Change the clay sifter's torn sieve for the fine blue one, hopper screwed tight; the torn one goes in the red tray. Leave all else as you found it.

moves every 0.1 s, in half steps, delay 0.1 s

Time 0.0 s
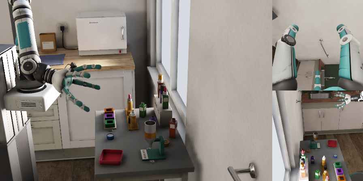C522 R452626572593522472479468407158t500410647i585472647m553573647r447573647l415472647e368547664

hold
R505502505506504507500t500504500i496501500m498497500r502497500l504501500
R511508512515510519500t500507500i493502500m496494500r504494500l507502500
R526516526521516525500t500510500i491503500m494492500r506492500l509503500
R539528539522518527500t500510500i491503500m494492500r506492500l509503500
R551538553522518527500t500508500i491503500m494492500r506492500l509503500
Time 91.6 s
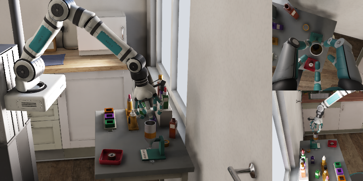C522 R512685633521598500450511414066t500459646i540487646m524533646r476533646l460488646e418565655

R500540500497468519500t500499500
R500540500497468519500
R500540500495470520500
R499536498496472518500t500501500i499500500m499499500r501499500l501500500
R499530498499482511500r500500501
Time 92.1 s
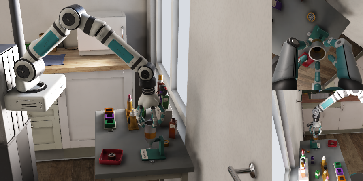C522 R512696634502600500475501403067t500458646i540487646m524534647r476534646l460487646e429575653

R498522499t500508498i489503497m493490497r507491497l511503497
R498514501t500501500i500500501m499499500r501499500l501500500
R498508499500500500500i501500500m500499500r500499500l500500501
R498502499t500509498i489504497m493490496r507490496l511504497
Rt500500501i500500501m501501501r499501501l500500501
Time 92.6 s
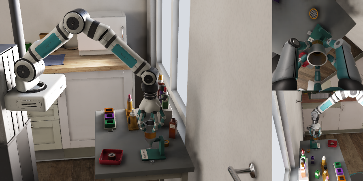C522 R512700633500600500478500402054t500463646i535489645m520527645r479528645l466489646e431577653

Rt500504499i495502499m497496499r503496499l506502499
Rt500511495i484505493m489485492r511485492l518506492
R498500501t500524488i468510482m480472481r520472481l533511481
Rt500526486i465512477m477469476r522469476l537512476
Rt500525487i466512478m478470477r522470477l536512477
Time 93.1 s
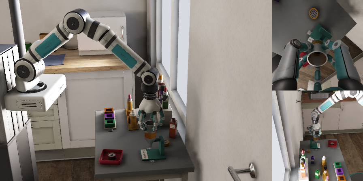C522 R512700633500600500478500402046t500468644i530490644m518525644r482525644l470490645e431577653

Rr522471478
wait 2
R498498499500510500500
R498498499500522500500
R499498498500528500500
R500498500499528498500i467515478m476471477r519469478l535508478
R500496500499530498500
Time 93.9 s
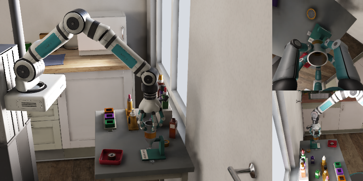C522 R512700634500600500464500407046t500468644i529487644m522523644r486527644l470494644e431577653

R499496498500530500500i468518478m473473476r515467478l536503478
R499496498500522500500i468519478m471475477r513466478l537500478
R499496498500516500500i470522478m470477477r511465478l538497478
R500496500500514500500
R498498499500500500500i471525478m468479477r509464478l539494477
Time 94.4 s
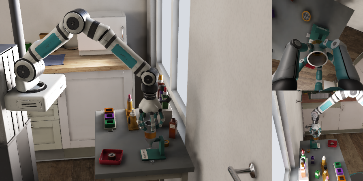C522 R512700633500600500449500414046t500468644i527484644m523520644r488528644l469497644e431578653

hold
Ri472526478m467480477r508463478l540492477
hold
Ri472525478m467480477r508462477l540492476
Rt500523488i471523479m469480478r510463478l540493477
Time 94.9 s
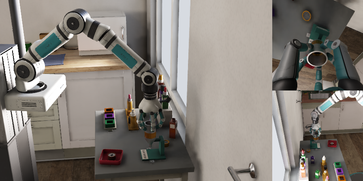C522 R512700633500600500453500412045t500468644i528489644m522520644r486527644l468495644e431577653

Rt500512495i484510492m485488491r507481491l522497491
R496496501t500501500i499499500m500500501r501500500l500501500
Rt500499500i500499500m500501500r500501500
R498496501m499501500r499500500l500499500
Rt500500499i500500499m499501499
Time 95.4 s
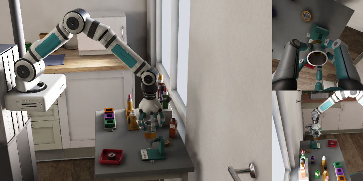C522 R512700633500600500451500413050t500466645i530486645m524522645r487530645l466496645e431577653

Rt500499500r498500500l499498500
Rt500495500i505499500m501505500r495503500l495496500
Rt500492501i509500501m503510501r491505501l493493501
Rt500494502i509500502m502511502r491504502
R498496499i506501502m500508502l497496501
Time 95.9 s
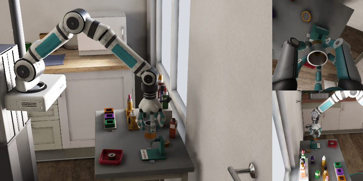C522 R512700633500600500450500413065t500459646i538486645m526530645r478534646l461490646e431577653

R498486499t500495501i506500501m501507501r495504501l496496501
R498468499499500496500t500494500i506499500m503506500r496505500l495497500
R496442501496500485500i505499500m503504500r496504500
R494418502492500471500l497499500
R492402502491500465500
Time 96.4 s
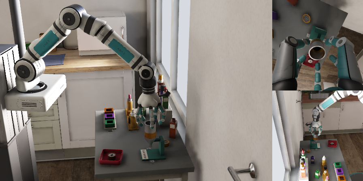C522 R512688634511599497450503413079t500452646i545486646m528538646r472538646l455486646e423569655

R494400500491500465500
R496414499491500465500
R496432499491500465500
R494454502491500467500
R494472500492500471500
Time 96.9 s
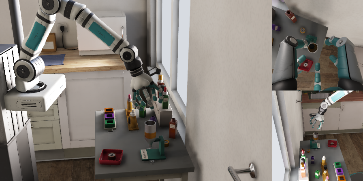C522 R512668634542590489452511413079t500452646i545486646m528538646r472539646l455486646e403555660

R496486499
R498494499498500494500
hold
R498500499
hold
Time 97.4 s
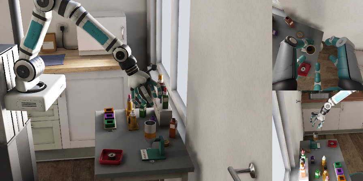C522 R512666634549586487453513413079t500452646i545486646m528538646r472539646l455486646e400554661

hold
hold
hold
hold
hold
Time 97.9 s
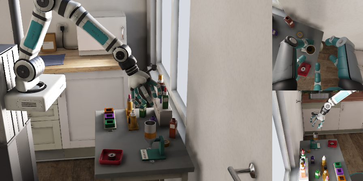C522 R512666634549586487453513413079t500452646i545486646m528538646r472539646l455486646e400554661

hold
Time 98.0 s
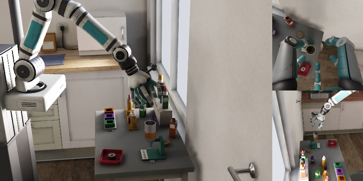C522 R512666634549586487453513413079t500452646i545486646m528538646r472539646l455486646e400554661

hold
hold
hold
hold
hold
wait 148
done
